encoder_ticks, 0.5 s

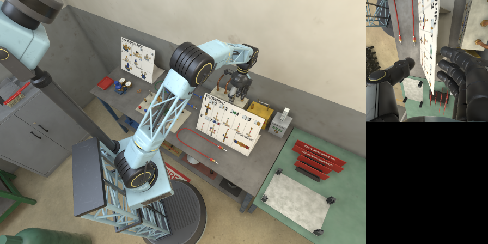R joints -16 42 13 86 -10 68 0, 686 277 355, -23 -12 -96, 82 51 -26, 50, tips 0 -38 176, 30 35 178, 0 35 178, -30 35 178. Torso joints 684. Base. Camera 278 -404 1344, 6 55 -84, 94 -32 -15
1868,2530,2193,3022,1938,2827,2044,50,0,-38,176,30,35,178,0,35,178,-30,35,178,684,0,0,2048

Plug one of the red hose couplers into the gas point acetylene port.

1842,2561,2192,2979,1920,2861,2040,51,0,-38,176,30,36,178,0,36,178,-30,36,178,684,0,0,2048
